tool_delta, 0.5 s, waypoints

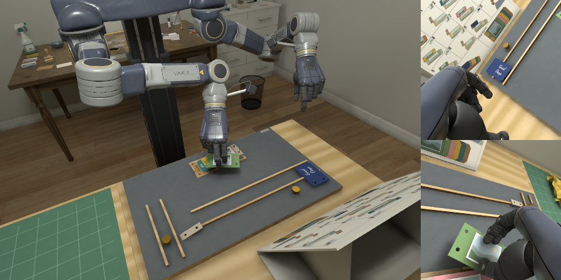R 4 485 547, 3 100 0, -10 0 -100, 25, tips 14 31 124, 23 66 124, 7 75 126, -10 41 57, -22 41 51. L 262 408 696, 0 100 0, -1 0 100, 35, tips 15 -12 124, 15 -81 125, 6 -43 74, -10 -40 66, -22 -39 59. Base. Camera 571, -4 61 79, 100 6 0

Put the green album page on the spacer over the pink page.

R503449504502495441485t501512497i500500500m499490498r499501499l501499500 L500499500500501499499t500500500i500500500m500500500r500500500l500500500 B500500500
